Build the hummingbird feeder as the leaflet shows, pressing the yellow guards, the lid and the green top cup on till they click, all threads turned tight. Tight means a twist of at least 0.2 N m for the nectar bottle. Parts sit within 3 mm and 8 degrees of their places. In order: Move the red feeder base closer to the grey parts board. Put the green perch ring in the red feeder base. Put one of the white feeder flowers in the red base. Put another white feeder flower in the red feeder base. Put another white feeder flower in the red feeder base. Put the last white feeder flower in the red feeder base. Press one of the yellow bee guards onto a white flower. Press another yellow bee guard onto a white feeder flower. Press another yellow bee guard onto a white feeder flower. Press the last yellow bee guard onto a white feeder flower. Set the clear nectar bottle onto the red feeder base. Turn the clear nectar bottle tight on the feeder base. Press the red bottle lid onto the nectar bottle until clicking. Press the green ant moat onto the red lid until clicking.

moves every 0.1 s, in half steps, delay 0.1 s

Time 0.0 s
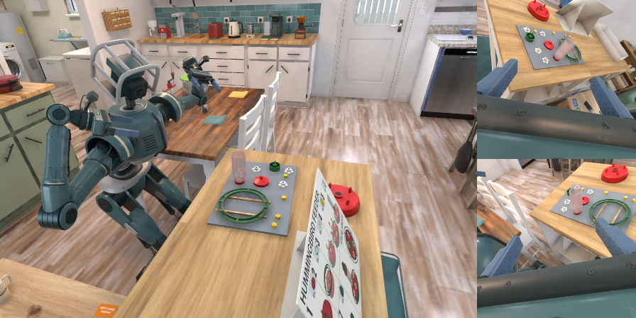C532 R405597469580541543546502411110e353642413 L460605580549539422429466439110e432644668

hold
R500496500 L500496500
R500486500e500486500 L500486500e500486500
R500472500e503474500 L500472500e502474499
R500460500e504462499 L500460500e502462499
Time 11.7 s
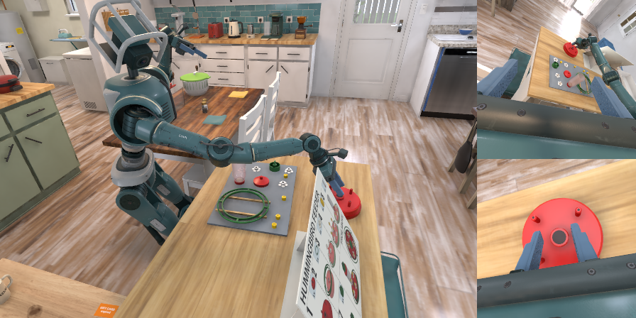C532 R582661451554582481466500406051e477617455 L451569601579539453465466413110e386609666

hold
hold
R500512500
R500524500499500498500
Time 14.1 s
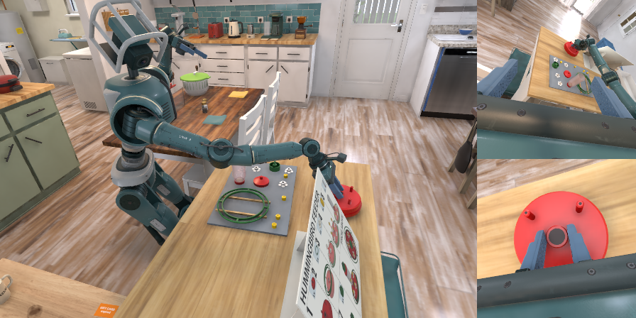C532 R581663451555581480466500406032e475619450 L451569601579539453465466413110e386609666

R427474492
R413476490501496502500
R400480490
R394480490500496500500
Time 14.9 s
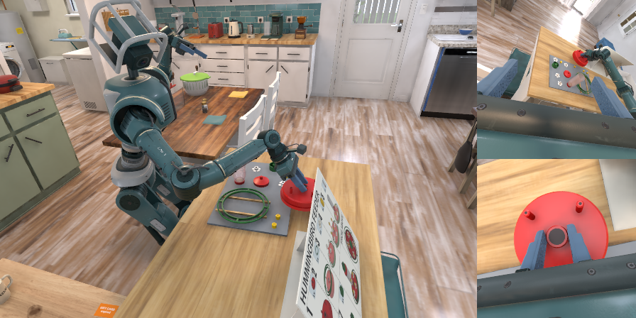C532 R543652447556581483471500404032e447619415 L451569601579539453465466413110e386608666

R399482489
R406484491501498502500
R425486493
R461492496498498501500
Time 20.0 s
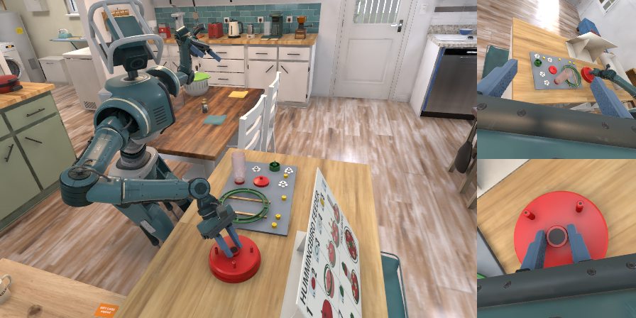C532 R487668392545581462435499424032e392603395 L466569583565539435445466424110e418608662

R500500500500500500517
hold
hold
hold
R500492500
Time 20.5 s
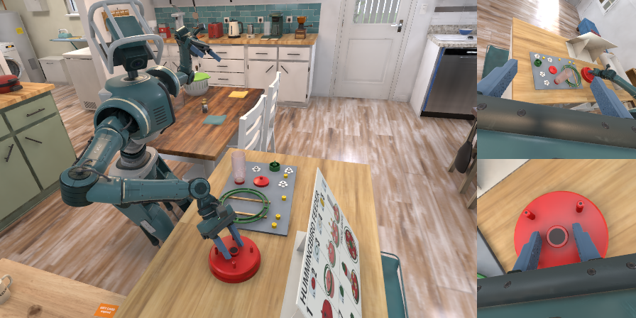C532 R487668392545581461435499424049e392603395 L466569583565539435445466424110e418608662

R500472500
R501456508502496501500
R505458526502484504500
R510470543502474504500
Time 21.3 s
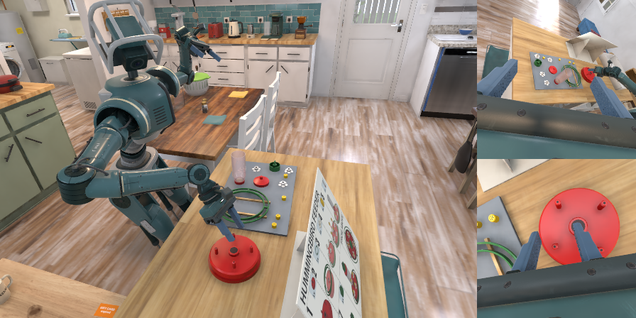C532 R490659404548584475456498410041e393602395 L466569583565539435445466424110e418608662

R510504556504468508500
R510504556504466508500
R510504556504466505500
R510504556504468505500
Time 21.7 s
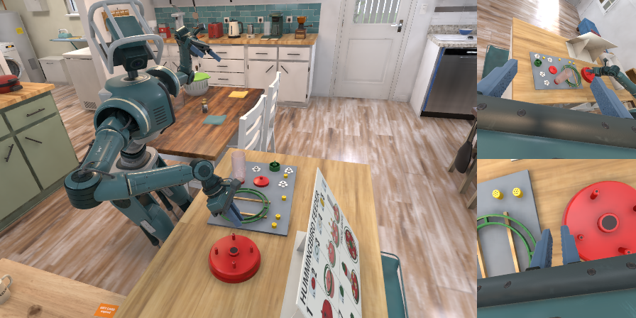C532 R492660417548587489480499402008e396606396 L466569583565539435445466424110e418608662

R509504554502468507500
R509504544501474506500
R505502524500486503500
hold
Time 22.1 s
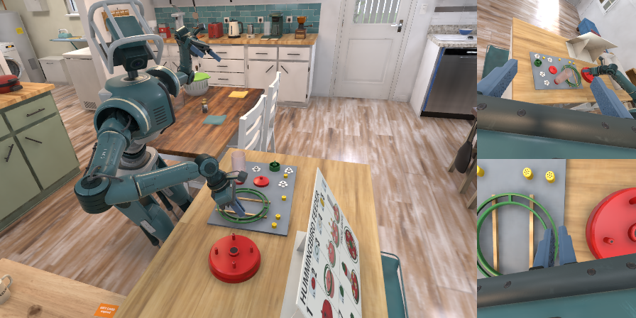C532 R494661427545589500500500400008e400611397 L466569583565539435445466424110e418608662

hold
hold
R504516498
R505530496
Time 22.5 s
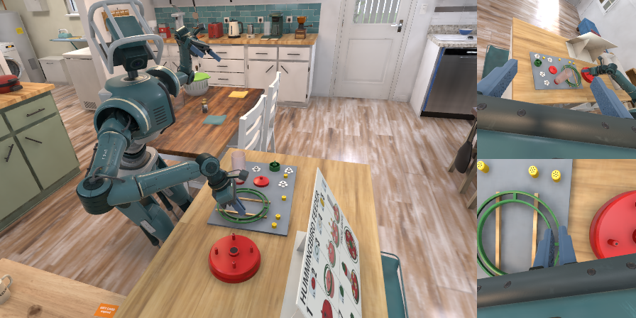C532 R494662427545589500501500400008e400611397 L466569583565539435445466424110e418608662

R505536496
R504532498
R503520500
hold
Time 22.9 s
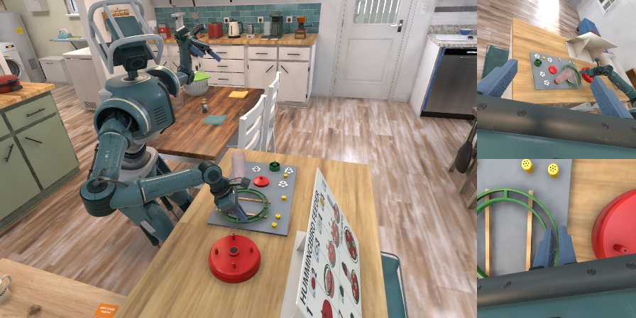C532 R495668426545589500501500400008e401614397 L466569583565539435445466424110e418608662

hold
hold
R500504500498500499500
R499508502
R499512502
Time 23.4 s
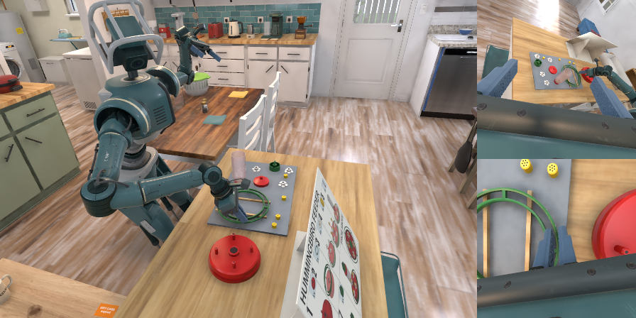C532 R495669426545589500501499400008e401614397 L466569583565539435445466424110e418608662

R500514503
R500516500
R500518500
hold
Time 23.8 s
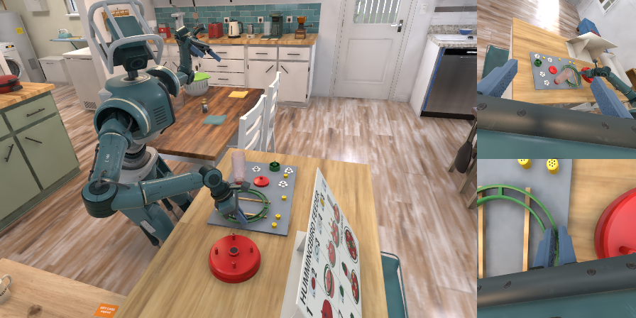C532 R495673427545589500501499400008e401615398 L466569583565539435445466424110e418608662

hold
hold
R500500500500500500492
hold
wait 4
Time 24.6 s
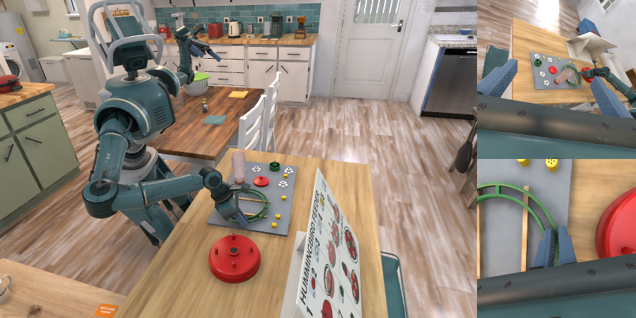C532 R495673427545589500501499400005e401615398 L466569583565539435445466424110e418608662

hold
hold
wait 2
R500472500
R498446496500502500500
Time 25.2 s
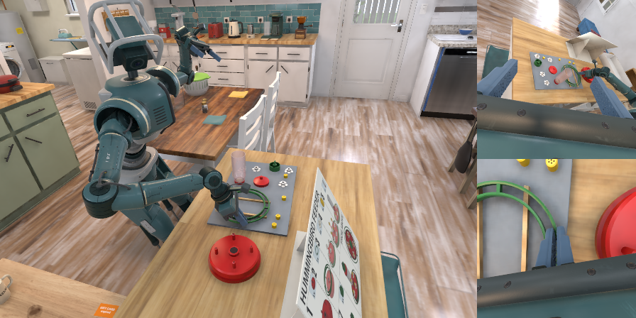C532 R495673427545589500501499400004e401615398 L466569583565539435445466424110e418608662

R491430476500506500500
R484432452500512500500
R475446428500518500500
R468464410500524500500
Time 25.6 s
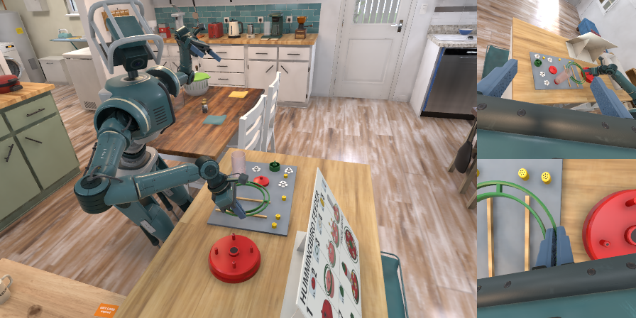C532 R493658420546589497495499400004e396605396 L466569583565539435445466424110e418608662

R465478400500526500500
R465486398500526500500
R465498398499526502500
R465508400499526502500
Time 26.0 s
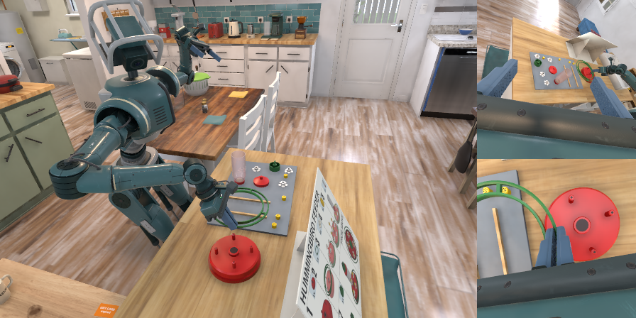C532 R485654399544589488476499403004e386593395 L466569583565539435445466424110e418608662

R465516400500526500500
R466522403498524499500
R470520417498520499500
R477516437500516500500
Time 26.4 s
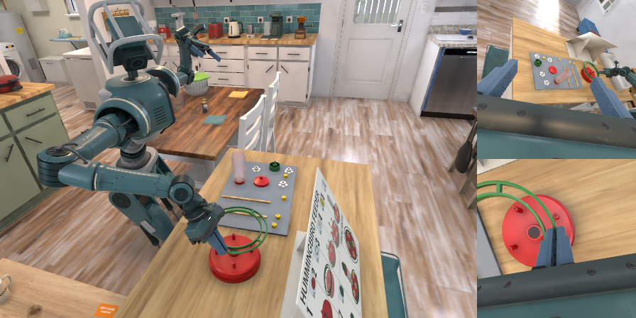C532 R477658378541589480459498409004e383587396 L466569583565539435445466424110e418608662

R487510467
R496504489
hold
hold
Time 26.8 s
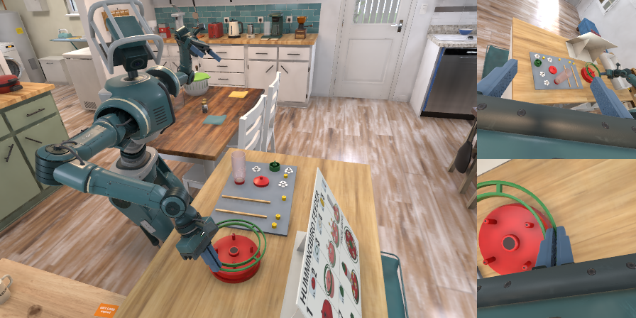C532 R475659372540589478454498411004e383587396 L466569583565539435445466424110e418608662

R500518503
R500534503502502501500
R500538500
R500530500500500500500
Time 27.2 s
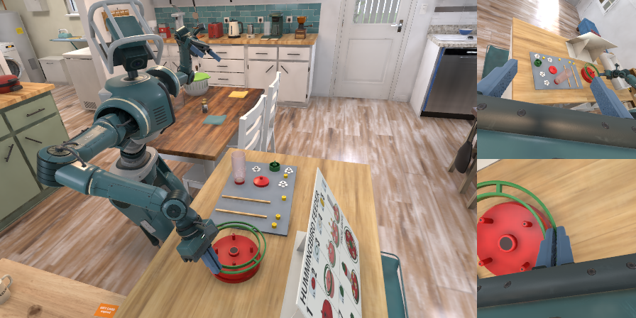C532 R475664372539589478453498412004e384589396 L466569583565539435445466424110e418608662

R499524502
R500520500
R500520500
R500522500
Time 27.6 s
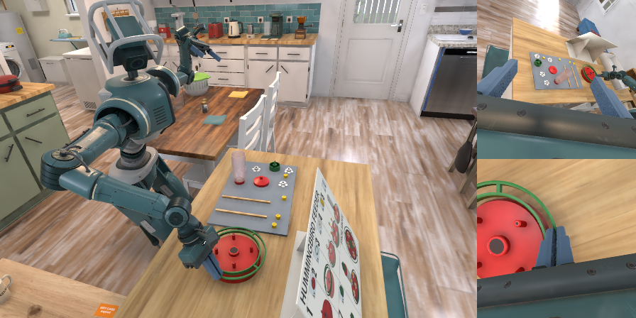C532 R475669372540589478454498411004e385591396 L466569583565539435445466424110e418608662

R500522500
R500518500
R500510500
R500504500
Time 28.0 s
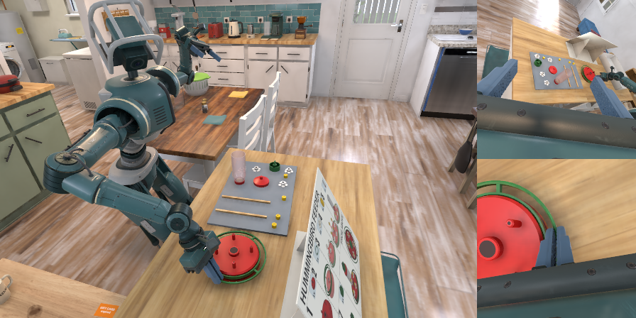C532 R475673372540589478454498411004e386592395 L466569583565539435445466424110e418608662

hold
hold
hold
R498500499500500500510
R498500499500500500505
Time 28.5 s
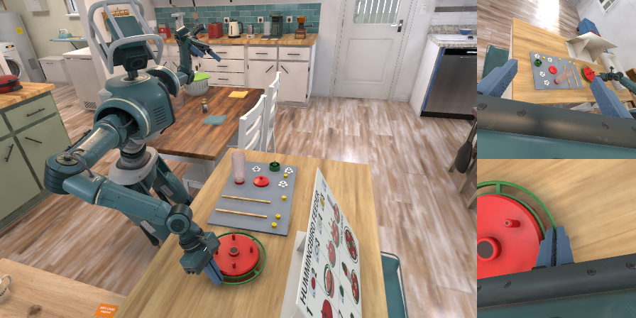C532 R475674372540589478454498411006e386593395 L466569583565539435445466424110e418608662

hold
hold
R500494500
R502470501
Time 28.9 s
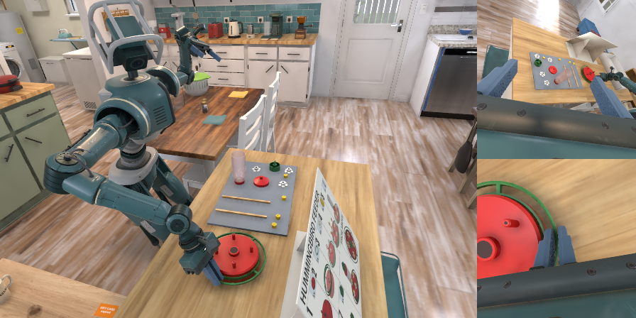C532 R475673372539589478454498411007e386592395 L466569583565539435445466424110e418608662

R505448506
R520446536500496500500
R538458569500490500500
R549472590500488500500
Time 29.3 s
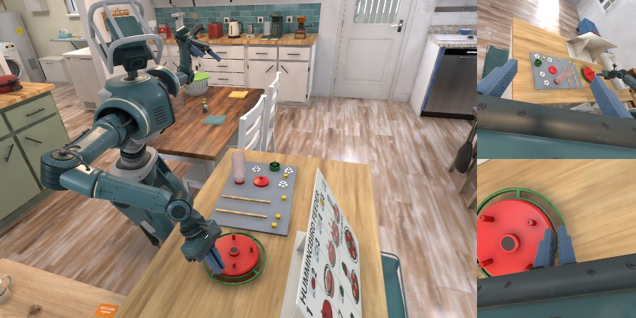C532 R479663379540589479457498410007e385591396 L466569583565539435445466424110e418608662

R553482596500488500528
R553484596500490497500
R553486596500490497500
R554486597500488497500e558558507
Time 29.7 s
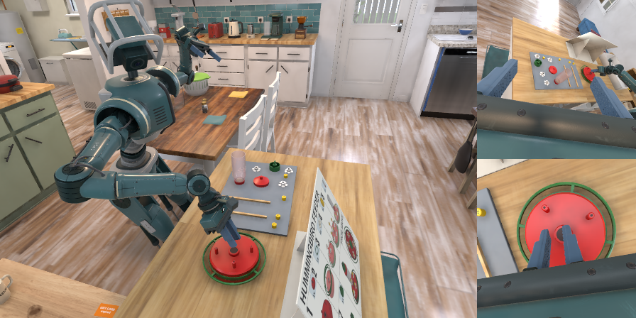C532 R490660399543589482464499407028e393603395 L466569583565539435445466424110e418608662

R554486597501488498500e566558513
R554486597501488498500
R552490597500488500500
R553494596498488499500
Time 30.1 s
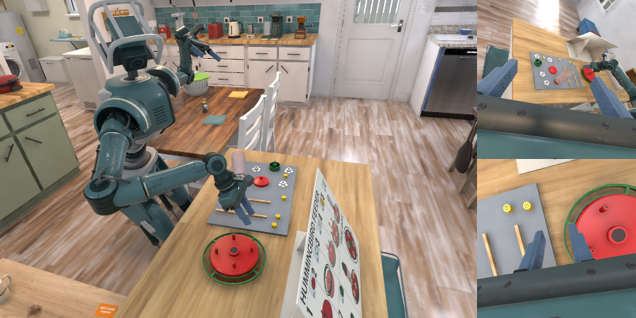C532 R502657420545588486472499404035e408616399 L466569583566539435445466424110e418608662

R554498597500488497500
R554504597501488498500
R553508598501490498500
R553512596500490497500
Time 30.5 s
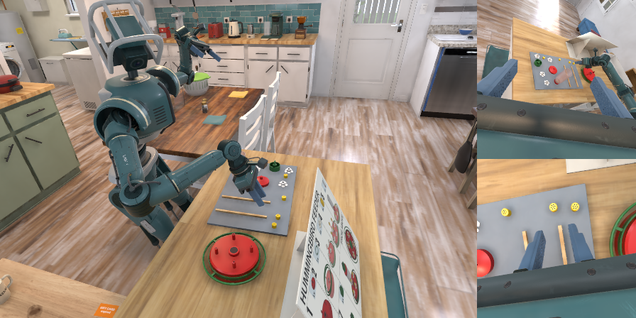C532 R514658441546588490480499402035e425625408 L466569583566539435445466424110e418608662

R553512598500488497500
R554512597501488498500
R553512598501488498500
R552512597500488497500
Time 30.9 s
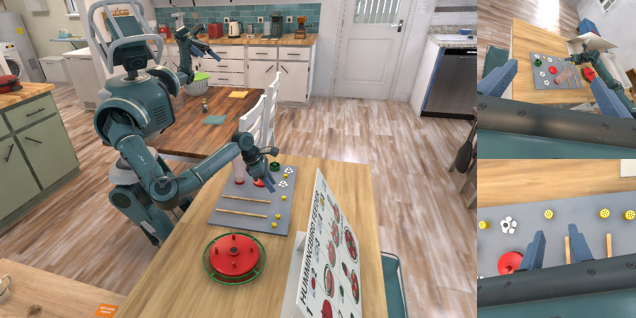C532 R525660462548588494489500401035e440630422 L466569583566539435445466424110e418608662

R551510594500488497500
R547510586500490500500
R540508573500492500500
R523506543
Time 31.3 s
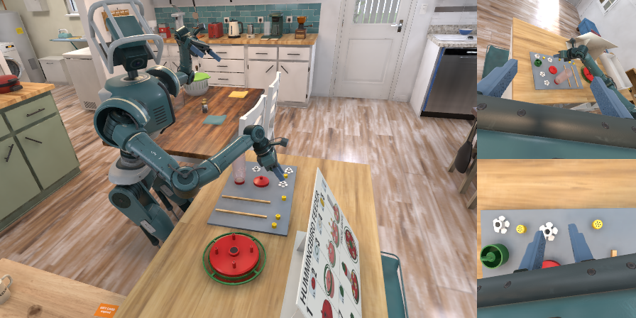C532 R535663481548588497496499400035e451630436 L466569583566539435445466424110e418608662

R507502513
hold
hold
R501516498500498497500
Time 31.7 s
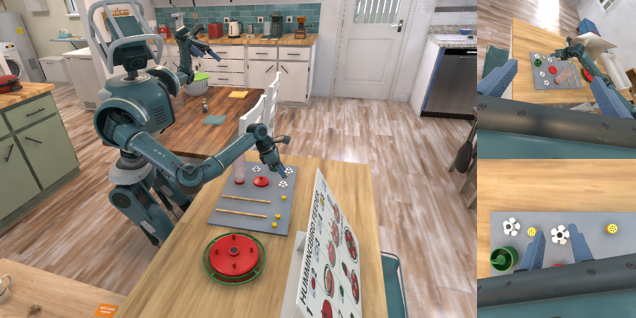C532 R536663482549587498497499400035e452630437 L466569583565539435445466424110e418608662

R501532498
R501538498500500497500
R500534500
R500530500500500497500
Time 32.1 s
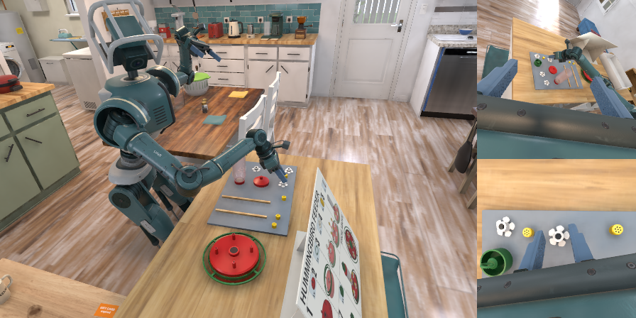C532 R537670482550586498497499400035e450633437 L466569583565539435445466424110e418608662

R500526500
R500516500
hold
hold
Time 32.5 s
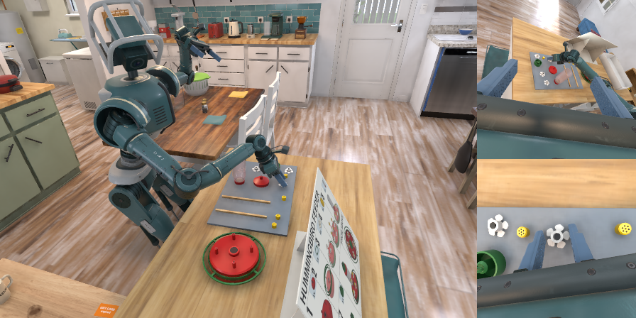C532 R536674482551586498497499400035e450635437 L466569583565539435445466424110e418608662

R500500500500500500464
hold
hold
hold
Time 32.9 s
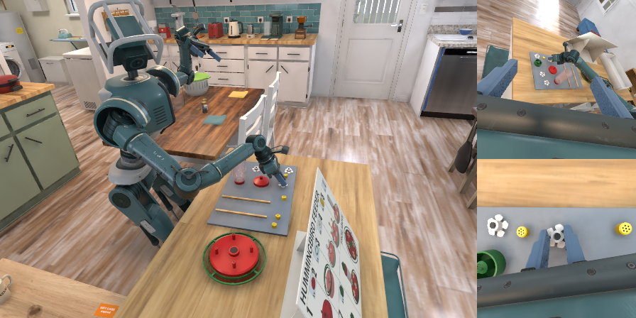C532 R536674482551586498497499400017e450635437 L466569583565539435445466424110e418608662

hold
hold
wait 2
R498470496
R494444488500502500500
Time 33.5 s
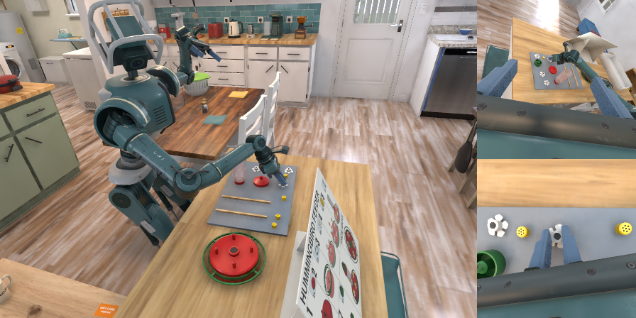C532 R536672482551586498497499400016e450634437 L466569583565539435445466424110e418609662

R478446453500506500500
R461470420500510500500
R452484398500512500500
R449488398500512503500
